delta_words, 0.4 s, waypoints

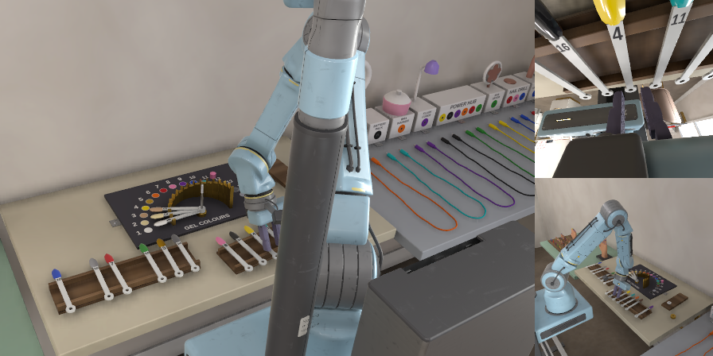R 73 832 979, 26 91 -33, 79 0 61, 22. Base. Camera 1679, 5 56 83, 100 -8 0

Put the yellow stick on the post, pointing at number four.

R right 9 down 10 near 13 tipnear 2 cw 1 tipright 2 B500501500
